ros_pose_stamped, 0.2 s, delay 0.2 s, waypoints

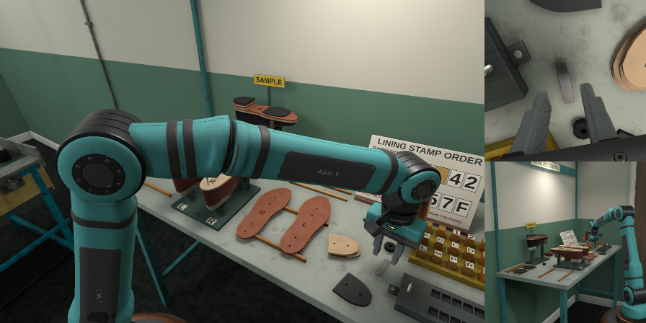R 408 -620 50, -1 0 -100, 40 92 0, 31. Camera -123 -499 611, 78 34 -52, 36 -93 -7
pose: {position: {x: 0.4083, y: -0.6199, z: 0.0502}, orientation: {x: -0.204, y: -0.979, z: 0.000, w: 0.004}}
gripper: {position: 0.0313}

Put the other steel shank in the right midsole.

pose: {position: {x: 0.4084, y: -0.6210, z: 0.0167}, orientation: {x: -0.218, y: -0.976, z: 0.001, w: -0.002}}
